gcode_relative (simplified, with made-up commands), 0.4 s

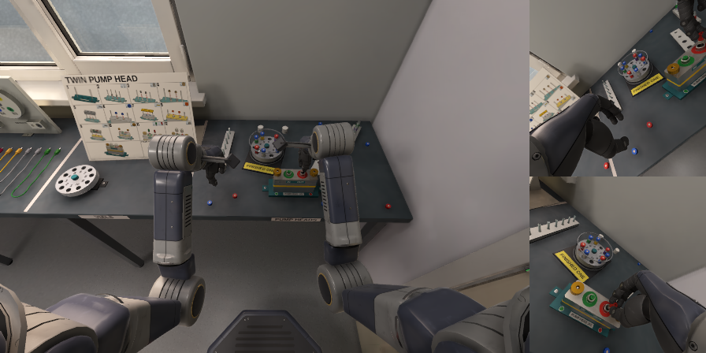R 546 -120 129, 0 0 -100, 100 -2 0, 2, tips 15 37 124, 24 54 126, 6 55 125, -10 41 61, -22 40 55. L 503 141 133, -1 1 -100, -99 13 1, 31, tips 15 -24 124, 24 -70 125, 6 -70 125, -10 -40 66, -22 -39 59. Base. Head 0 52. Camera 109 0 636, 61 0 -79, 0 -100 0

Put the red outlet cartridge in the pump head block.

T1 G91 G1 X-1.1 Y0.3 Z-17.9 A-0.2 B-0.2 C0.0 S0.0
T2 G91 G1 X0.0 Y0.0 Z0.0 A0.0 B0.0 C0.0 S31.0
